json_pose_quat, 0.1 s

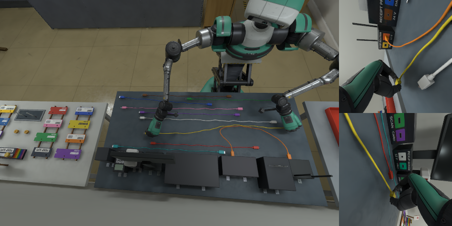R 641 -624 37, 6 -69 -72, 100 10 0, 3, tips 15 33 124, 16 59 126, 6 44 64, -10 41 57, -22 41 52. L 568 228 35, -4 69 -72, -100 -7 -1, 4, tips 15 -33 125, 16 -58 126, 7 -45 63, -10 -43 56, -22 -42 51. Base. Camera 906 -398 939, -41 -11 -91, -7 99 -8
{"right": {"position": [0.641, -0.624, 0.037], "rotation": [0.277, 0.622, 0.686, -0.254], "gripper": 0.003, "thumb": [0.015, 0.033, 0.124], "index": [0.016, 0.059, 0.126], "middle": [0.006, 0.044, 0.064], "ring": [-0.010, 0.041, 0.057], "little": [-0.022, 0.041, 0.052]}, "left": {"position": [0.568, 0.228, 0.035], "rotation": [0.257, -0.678, 0.633, 0.270], "gripper": 0.004, "thumb": [0.015, -0.033, 0.125], "index": [0.016, -0.058, 0.126], "middle": [0.007, -0.045, 0.063], "ring": [-0.010, -0.043, 0.056], "little": [-0.022, -0.042, 0.051]}, "base": [0.000, 0.000, 0.000]}

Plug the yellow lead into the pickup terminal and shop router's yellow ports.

{"right": {"position": [0.643, -0.616, 0.062], "rotation": [0.283, 0.607, 0.700, -0.248], "gripper": 0.000, "thumb": [0.017, 0.050, 0.119], "index": [0.019, 0.041, 0.119], "middle": [0.006, 0.044, 0.063], "ring": [-0.010, 0.042, 0.056], "little": [-0.022, 0.042, 0.051]}, "left": {"position": [0.572, 0.228, 0.059], "rotation": [0.264, -0.661, 0.651, 0.263], "gripper": 0.000, "thumb": [0.016, -0.042, 0.122], "index": [0.018, -0.048, 0.123], "little": [-0.021, -0.042, 0.051]}}
